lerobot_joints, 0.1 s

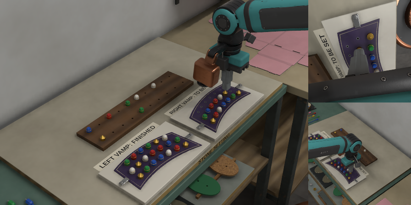R joints -18 -12 122 0 71 -91, 490 141 868, 0 0 -100, -94 -33 0, 0. Camera -405 901 1648, 70 -40 -59, -51 -86 -3
{"j1.pos": -18.2, "j2.pos": -12.3, "j3.pos": 121.5, "j4.pos": 0.1, "j5.pos": 70.7, "j6.pos": -91.3, "grip.pos": 0}

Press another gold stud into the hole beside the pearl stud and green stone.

{"j1.pos": -18.1, "j2.pos": -12.2, "j3.pos": 121.5, "j4.pos": 0.1, "j5.pos": 70.6, "j6.pos": -91.3, "grip.pos": 0}
